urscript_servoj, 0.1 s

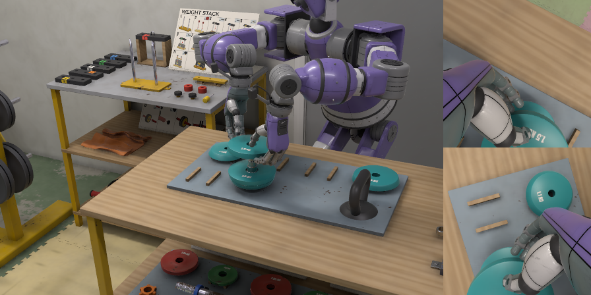R joints 122 13 -81 87 -98 91 13, 565 70 155, 44 59 -68, -28 -63 -72, 30, tips 15 24 125, 21 69 125, 4 69 125, -12 70 122. L joints 126 45 -87 78 98 -87 115, 604 190 155, -1 -73 -68, -16 -67 72, 30, tips 15 -25 124, 21 -70 126, 4 -69 125, -12 -69 122. Torso joints 364. Base. Camera 1576 1154 831, -60 -68 -43, -74 68 -4
servoj([2.1339, 0.2303, -1.4165, 1.5175, -1.7112, 1.5939, 0.2321]) # right
rq_move(176) # right
set_thumb([0.015, 0.024, 0.125]) # right
set_index([0.021, 0.069, 0.125]) # right
set_middle([0.004, 0.069, 0.125]) # right
set_ring([-0.012, 0.070, 0.122]) # right
servoj([2.1981, 0.7896, -1.5221, 1.3559, 1.7107, -1.5129, 2.0142]) # left
rq_move(177) # left
set_thumb([0.015, -0.025, 0.124]) # left
set_index([0.021, -0.070, 0.126]) # left
set_middle([0.004, -0.069, 0.125]) # left
set_ring([-0.012, -0.069, 0.122]) # left
set_torso([0.364])
set_base([0.000, 0.000, 0.0000])

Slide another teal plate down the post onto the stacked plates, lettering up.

servoj([2.1074, 0.2285, -1.4255, 1.5252, -1.7377, 1.5562, 0.2489]) # right
rq_move(216) # right
set_index([0.021, 0.069, 0.126]) # right
set_middle([0.004, 0.058, 0.122]) # right
set_ring([-0.012, 0.056, 0.118]) # right
servoj([2.1676, 0.7874, -1.5201, 1.3785, 1.7096, -1.4805, 2.0337]) # left
rq_move(216) # left
set_thumb([0.015, -0.024, 0.124]) # left
set_index([0.021, -0.069, 0.126]) # left
set_middle([0.004, -0.057, 0.122]) # left
set_ring([-0.012, -0.059, 0.118]) # left
